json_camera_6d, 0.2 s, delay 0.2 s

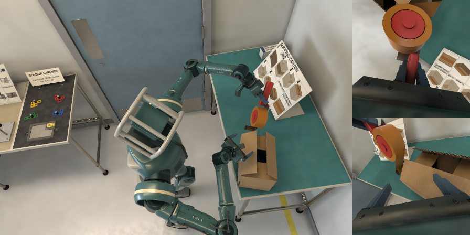R 341 138 1305, 67 -24 70, 61 72 -33, 110. L 461 -88 1323, 67 66 33, 2 -46 89, 22. Base. Camera 1468, -11 -52 -85
{"right": {"position": [0.341, 0.138, 1.305], "rotation": [0.426, -0.648, -0.632, 0.606, 0.723, -0.332], "gripper": 0.110}, "left": {"position": [0.461, -0.088, 1.323], "rotation": [-0.739, 0.588, 0.329, 0.025, -0.465, 0.885], "gripper": 0.022}, "base": [0.000, 0.000, 0.000]}

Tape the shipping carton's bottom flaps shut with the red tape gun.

{"right": {"position": [0.410, 0.102, 1.264], "rotation": [0.319, -0.842, -0.435, 0.793, 0.488, -0.365], "gripper": 0.110}, "left": {"position": [0.465, -0.156, 1.340], "rotation": [-0.840, 0.519, -0.155, -0.336, -0.275, 0.901], "gripper": 0.000}, "base": [0.000, 0.000, 0.000]}
